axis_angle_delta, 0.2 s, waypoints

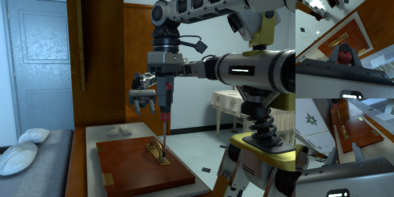R 396 -166 114, 12 90 -41, 99 -13 0, 45. L 418 82 202, 0 0 -100, 74 67 0, 33. Base. Camera 619 563 298, -30 -94 -17, -95 30 0

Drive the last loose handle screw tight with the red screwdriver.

right position: 0.0 0.0 0.0
left position: 0.1 -0.1 0.1; rotation: 0.00 -0.01 1.00 28.5; gripper: 0.0
base: 0.0 0.0 0.0
